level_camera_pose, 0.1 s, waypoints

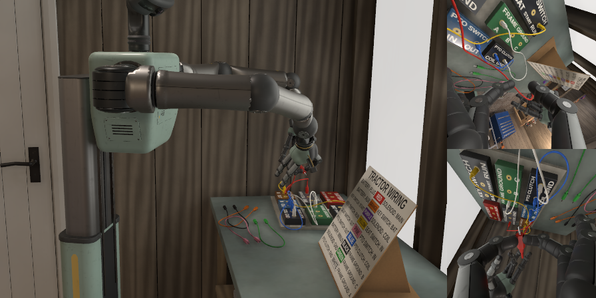R 278 394 1648, 11 77 63, -95 27 -18, 5, tips 0 -14 129, 23 86 141, 0 9 131, -23 87 141. L 305 360 1802, 8 78 -62, 67 -51 -55, 21, tips 0 20 145, 23 -102 129, 0 -19 147, -23 -97 134. Base. Camera 606, 0 19 98, 100 -1 0
R570598662511577563405527482005t500500500i500500500m500500500r500500500 L576590701508578438567449445021t500500500i500500500m500500500r500500500 B500500500

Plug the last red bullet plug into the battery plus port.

R569598662511577563405527482000t500502499m500497498 L575587694504573432544438435021t500501500m500499500r500495495
